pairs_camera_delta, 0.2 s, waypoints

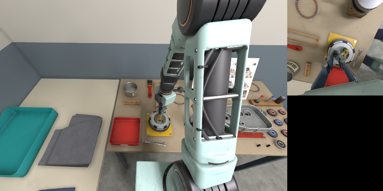R 106 90 742, -1 63 77, 49 68 -55, 16. Base. Camera 753, 0 -63 -77

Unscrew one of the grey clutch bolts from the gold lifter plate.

position x=+0 y=-1 z=+1 rotation rx=+0.0 ry=-4.4 rz=-5.4 grip=-8 | base forward=+0 left=+0 turn_left=+0.0
